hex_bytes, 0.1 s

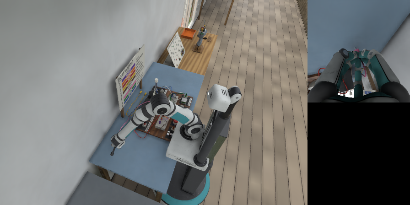R -224 1339 746, -12 88 45, -26 -47 84, 9, tips 0 -11 145, 10 -4 145, 9 9 146, -9 9 146, -10 -4 145. Base. Camera 2196, 3 76 65, 100 -4 0

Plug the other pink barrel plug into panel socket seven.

7F27EA81577D8567A7FFF800800800800800800800800800800800800800800800800800800
